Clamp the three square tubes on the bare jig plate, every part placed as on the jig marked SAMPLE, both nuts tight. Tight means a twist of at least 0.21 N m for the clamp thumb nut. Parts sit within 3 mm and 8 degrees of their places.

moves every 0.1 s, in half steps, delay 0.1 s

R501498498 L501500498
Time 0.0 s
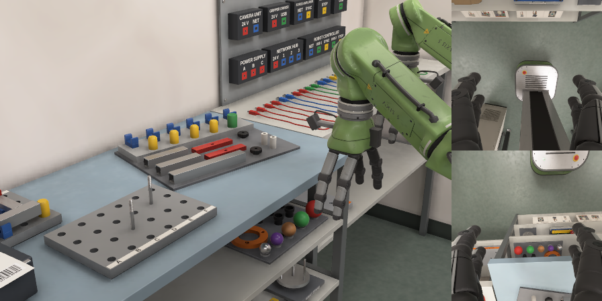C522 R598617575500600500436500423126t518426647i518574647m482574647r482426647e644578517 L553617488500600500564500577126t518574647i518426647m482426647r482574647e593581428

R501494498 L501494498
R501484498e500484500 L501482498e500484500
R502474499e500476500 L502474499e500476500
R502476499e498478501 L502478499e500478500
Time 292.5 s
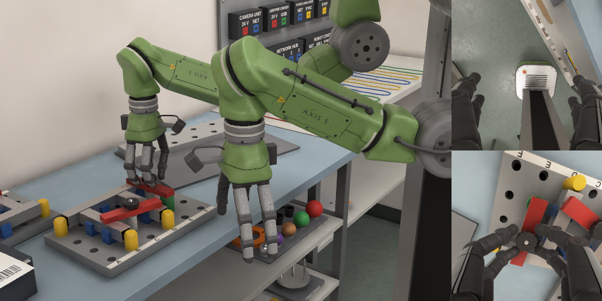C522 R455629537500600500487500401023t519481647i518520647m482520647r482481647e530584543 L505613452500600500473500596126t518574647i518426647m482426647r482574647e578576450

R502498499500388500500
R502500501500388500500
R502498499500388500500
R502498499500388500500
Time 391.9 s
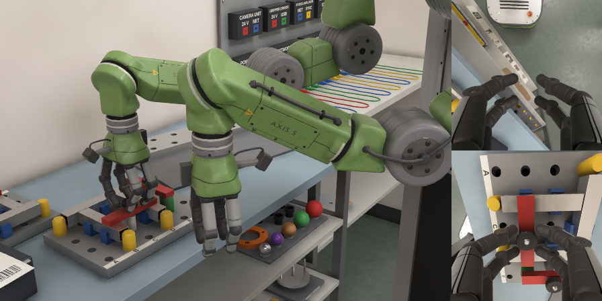C522 R449629509500600500423500564025t518480646i518520646m482520646r482480646e522573534 L493616448500600500527500404024t518520646i518480646m482480646r482520646e566578450

Rt500498501m500502501
Ri500501501
R502498501
hold
Rt500505500i500495500m500494500r500504501
Rt500506500i500494500
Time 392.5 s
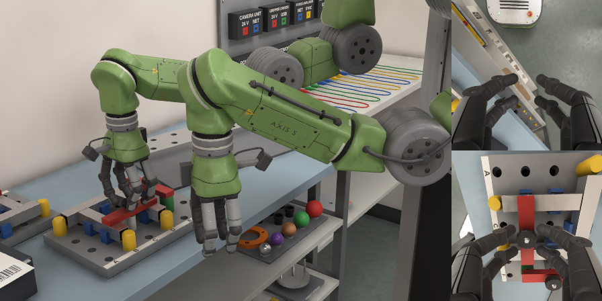C522 R449628509500600501423500564027t518478647i518521647m482521647r482479646e522573534 L493616448500600500527500404024t518520646i518480646m482480646r482520646e566578450

Rt500506500m500494500
Rt500506500i500494500m500494500r500506500
Rt500506500i500494500m500494500r500506500
Rt500503500i500494500m500494500r500506500
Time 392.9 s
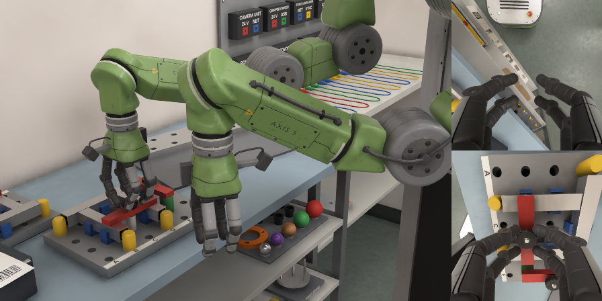C522 R449628509500600501423500564014t518486647i518515647m482514647r482485647e522573534 L493616448500600500527500404024t518520646i518480646m482480646r482520646e566578450

Rt500500499i500499499m500494499r500506499
Ri500500499m500494499r500506499
Rm500499499r500506499
Rr500506500
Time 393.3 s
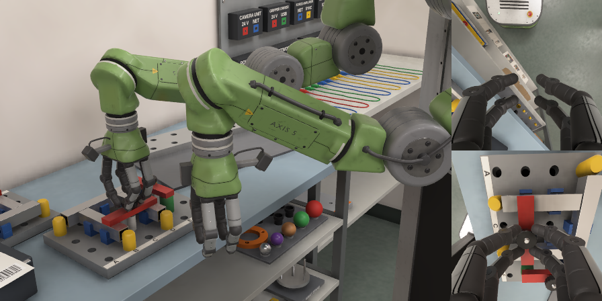C522 R449628509500600501423500564014t518485646i518515647m482511647r482490647e522573534 L493616448500600500527500404024t518520646i518480646m482480646r482520646e566578450

Rr500506500
Rt500502499i500496498m500496498r500504498
Rt500507498i500488496m500488496r500510495
Rt500511496i500482492m500482492r500516491
R500498500498526501500t500512496i500481492m500482492r500518491
R502498499500570500500t500511495i500482492m500483492r500518491
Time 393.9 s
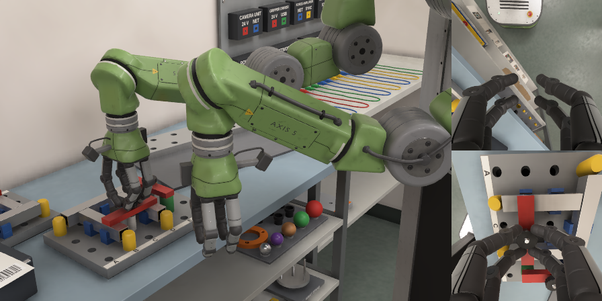C522 R449629509501600500424500565009t519488646i518512646m482508646r482493646e522573534 L493616448500600500527500404024t518520646i518480646m482480646r482520646e566578450

R502496499501602502500
R502496499501614502500
R502496499500614500500
R500496500500614500500
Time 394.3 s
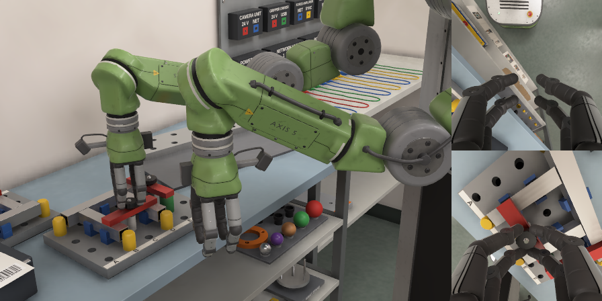C522 R449629509500600500488500599007t519489645i518512646m482507645r482493646e522577534 L493616448500600500527500404024t518520646i518480646m482480646r482520646e566578450

R501496502500614500500
R501496502502614499500
R501496502502616499500
R501496502501614502500
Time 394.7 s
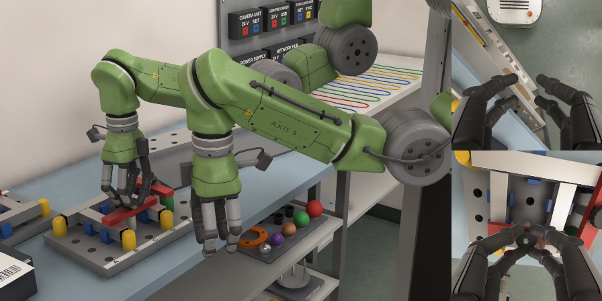C522 R449629509501600500567499574007t519489645i518511646m482507645r482493646e521581534 L493616448500600500527500404024t518520646i518480646m482480646r482520646e566578450

R501496502501614502500
R501496504502614499500
R501496504502616499500
R501496504500616500500
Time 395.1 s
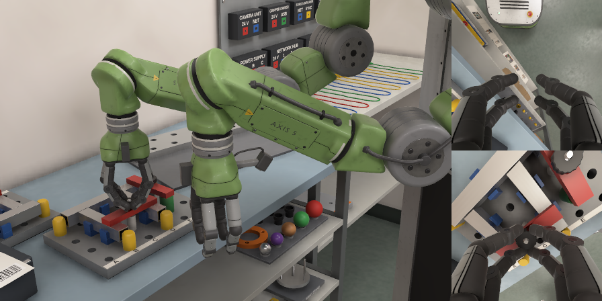C522 R449629509500600500600500499007t519489645i518511646m482507646r482493646e520584534 L493616448500600500527500404024t518520646i518480646m482480646r482520646e566578450

R501496504500614500500
R504496505500614500500
R504496505502590499500
R504496505502544499500
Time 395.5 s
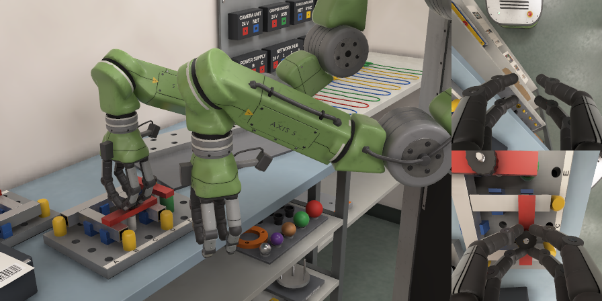C522 R449629509500600499567500426006t519489645i518511646m482508646r482493646e520587533 L493616448500600500527500404024t518520646i518480646m482480646r482520646e566578450

R504496505500512500500
hold
hold
Rt499509497i500486494m500485493r500515493
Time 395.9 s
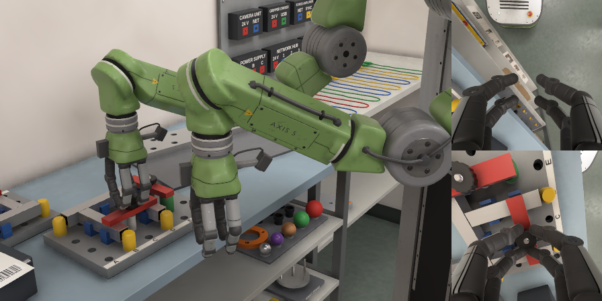C522 R449629509500600500558500419007t519488646i518511646m482508646r482493646e520587533 L493616448500600500527500404024t518520646i518480646m482480646r482520646e566578450

Rt499502499i500494497m500495497r500504497
Rt499495501i500504500m500507500r500492500
Rt499493501i500507501m500510501r500488501
Rt500493501i500507501m500510501r500488501
Ri500506501m500509501r500490501
Rt500499500i500502500m500504500r500496500
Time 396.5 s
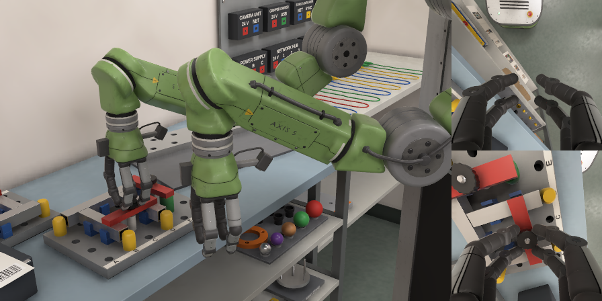C522 R449628510500600500558500419021t518481647i518518647m482518647r482482647e520587534 L493616448500600500527500404024t518520646i518480646m482480646r482520646e566578450

Rm500500499r500500499
R501502498i500499500m500498500r500502500
R502504499
Rr500501500
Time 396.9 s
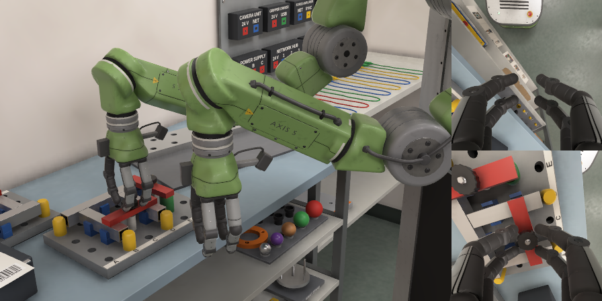C522 R449629509500600500558500419022t518481647i518519647m482519646r482481647e520587533 L493616448500600500527500404024t518520646i518480646m482480646r482520646e566578450

R502500501
hold
hold
hold
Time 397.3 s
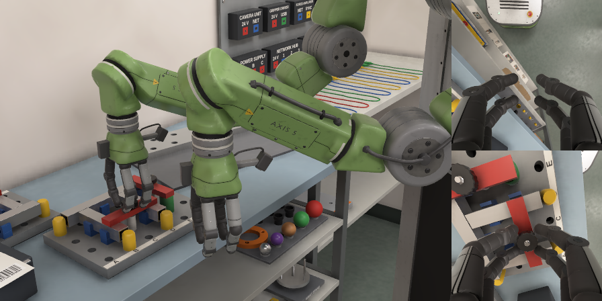C522 R449629509500600500558500419022t518481647i518519647m482518647r482482646e520588533 L493616448500600500527500404024t518520646i518480646m482480646r482520646e566578450

hold
hold
R502500499
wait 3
Rt500505500i500494500m500494500r500505500
hold
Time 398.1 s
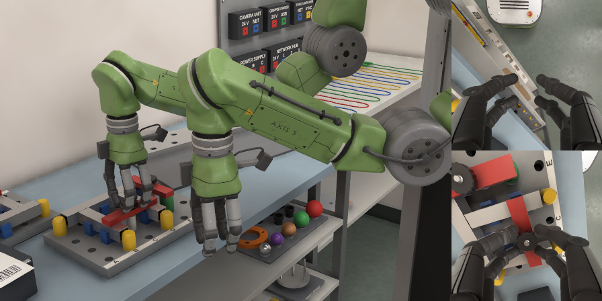C522 R449629509500600500558500419022t518481647i518519647m482518647r482482646e520588533 L493616448500600500527500404024t518520646i518480646m482480646r482520646e566578450

Rt500505500i500494500m500494500
Rt500505500i500494500m500494500r500505500
Rt500505500i500494500m500499500r500501500
Rt500505500i500499499m500500499
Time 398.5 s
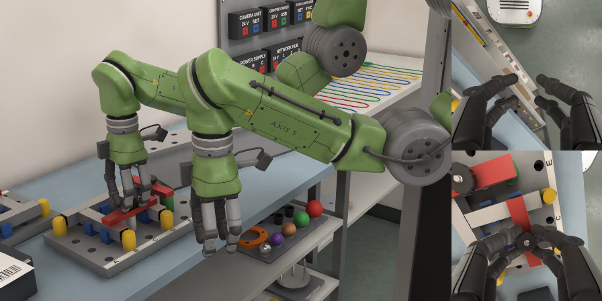C522 R449629509500600500558500419009t518487647i518513647m482513648r482486647e520588533 L493616448500600500527500404024t518520646i518480646m482480646r482520646e566578450

Rt500504498i500492496m500491496r500508497
Rt500507496i500487494m500485494r500514494
R502500499500526500500t500507496i500486494m500483493r500515494
R502498501500572500500i500488495m500485494r500513495
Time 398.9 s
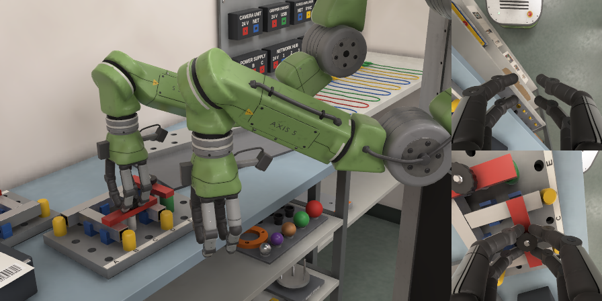C522 R449630509500600500552500415003t519490646i518509646m482512646r482488646e520588533 L493616448500600500527500404024t518520646i518480646m482480646r482520646e566578450

R502498501500604500500t500508497i500488495m500485494r500513495
R501498502500616500500t500507497i500488495m500483493r500515494
R501498502500618500500t500508496i500488494m500481492r500516493
R501498502500618500500t499509496i500486493r500515493
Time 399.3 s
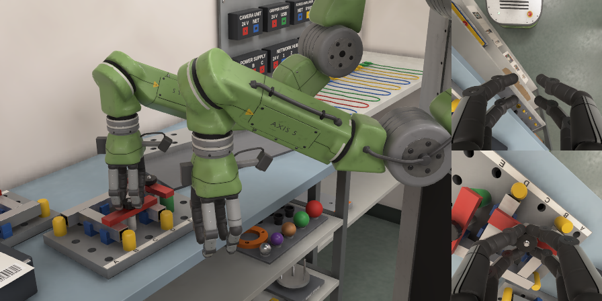C522 R449630509500600500475500403000t519492645i518506645m482511646r482491646e519591533 L493616448500600500527500404024t518520646i518480646m482480646r482520646e566578450

R501498502500594500500i500487493m500482492
R503498503500548500500
R503496503t499508496
hold
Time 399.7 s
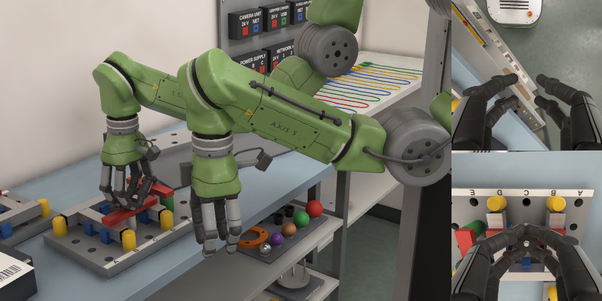C522 R449630509499600500438499422000t519492645i518505645m482510646r482492645e519592533 L493616448500600500527500404024t518520646i518480646m482480646r482520646e566578450

hold
R503496503500542500500
R503496503500574500500
R503496503500556500500m500482491
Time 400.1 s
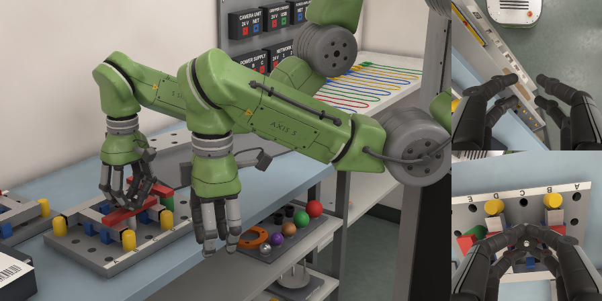C522 R449630509499600500420499440000t519492645i518504645m482511646r482492645e519593533 L493616448500600500527500404024t518520646i518480646m482480646r482520646e566578450

hold
R503496503500508500500
hold
hold
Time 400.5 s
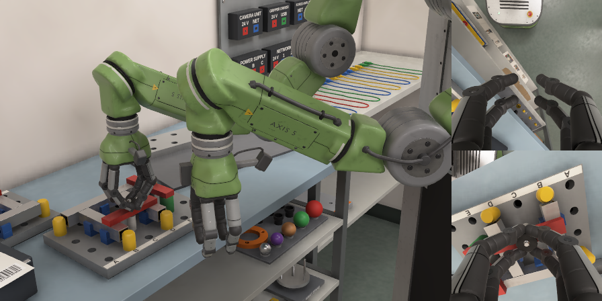C522 R449630509499600500415500447000t519492645i518504644m482511646r482493645e519593533 L493616448500600500527500404024t518520646i518480646m482480646r482520646e566578450

R503496503500542500500
R503496503500574500500
R503496503500558500500e496494499
Rt499510496i500488494m500480492r500513494
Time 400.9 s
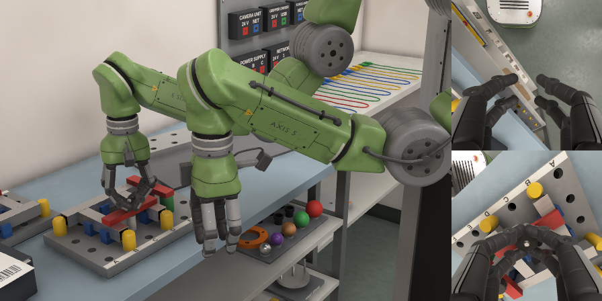C522 R449630509500600500403500477000t519492645i518503644m482510646r482494644e518593533 L493616448500600500527500404024t518520646i518480646m482480646r482520646e566578450

R503496503500508500500
hold
Rm500481491
Rt499504498i500495497m500488494r500506497
Rt499495500i500507501m500500498r500495500
Rt499488501i500516502m500509500r500487502
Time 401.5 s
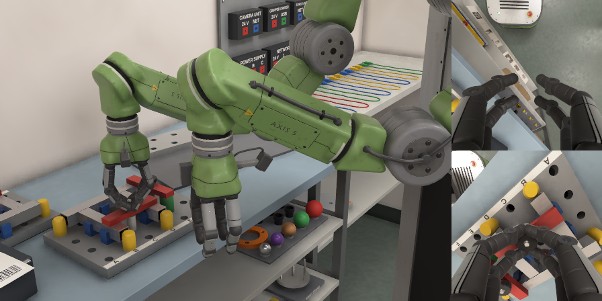C522 R449630509500600500402500479000t519492645i518503644m482510646r482494645e518593533 L493616448500600500527500404024t518520646i518480646m482480646r482520646e566578450

Rt499488501i500517502m500510500r500485502
Rt499489502i500520504m500510501r500483503
Rt500496501i500521505r500484503
R501498502t500500501i500510502m500501500r500495501
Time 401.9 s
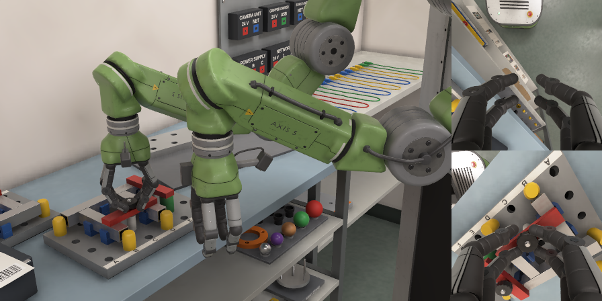C522 R449629509500600500402500480024t518479647i518519646m482520647r482480647e518592533 L493616448500600500527500404024t518520646i518480646m482480646r482520646e566578450

R500496500t500501500i500499500r500501500
R502484499r500504500
R502470501i500496499m500499500
R506458513m500499500
